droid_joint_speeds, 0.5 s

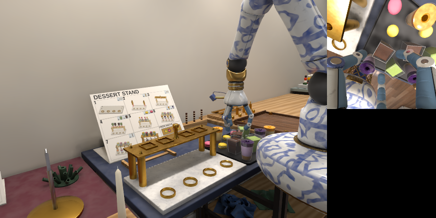R joints -60 26 -67 135 39 41 55, 369 5 122, -1 1 -100, -2 -100 -1, 68, tips 0 -42 147, 36 21 147, -36 21 147. Torso joints 524. Base. Camera -152 753 399, 78 -58 -22, -61 -79 -4

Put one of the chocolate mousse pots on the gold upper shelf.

[0.13, 0.09, 0.13, 0.03, 0.18, -0.07, -0.15, 0.52, 0.000, 0.000, 0.000, 0.000, 0.000, 0.000, 0.000, 0.000, 0.000, 0.000, 0.000, 0.000, 0.000]
